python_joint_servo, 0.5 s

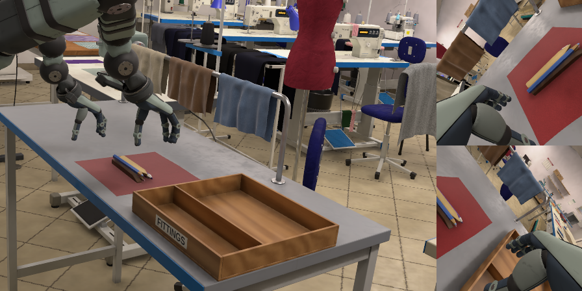R joints 135 48 42 132 52 21 -18, 456 -217 981, 0 0 -100, 100 4 0, 65, tips 13 1 105, 17 77 107, 3 80 105, -10 80 102. L joints 125 2 36 125 46 27 28, 448 101 900, -1 0 -100, -99 -12 1, 73, tips 13 3 105, 17 -82 106, 3 -83 105, -10 -83 102. Torso joints 750. Base. Camera -175 -1245 1354, 59 75 -30, 80 -60 9
right.servo_j([2.361, 0.832, 0.740, 2.304, 0.908, 0.373, -0.314])
right.gripper.move(0.065)
right.move_thumb(0.013, 0.001, 0.105)
right.move_index(0.017, 0.077, 0.107)
right.move_middle(0.003, 0.080, 0.105)
right.move_ring(-0.010, 0.080, 0.102)
left.servo_j([2.190, 0.038, 0.632, 2.187, 0.811, 0.478, 0.494])
left.gripper.move(0.073)
left.move_thumb(0.013, 0.003, 0.105)
left.move_index(0.017, -0.082, 0.106)
left.move_middle(0.003, -0.083, 0.105)
left.move_ring(-0.010, -0.083, 0.102)
torso.move(0.750)
base.move(0.000, 0.000, 0.000)

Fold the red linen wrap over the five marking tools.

right.servo_j([2.203, 0.588, 0.811, 2.307, 0.921, 0.492, -0.074])
right.gripper.move(0.051)
right.move_thumb(0.013, 0.008, 0.105)
right.move_index(0.017, 0.069, 0.105)
right.move_middle(0.003, 0.071, 0.105)
right.move_ring(-0.010, 0.071, 0.102)
left.servo_j([2.173, 0.048, 0.621, 2.193, 0.769, 0.517, 0.416])
left.gripper.move(0.064)
left.move_thumb(0.012, -0.002, 0.104)
left.move_index(0.017, -0.081, 0.105)
left.move_middle(0.003, -0.077, 0.105)
left.move_ring(-0.010, -0.077, 0.102)
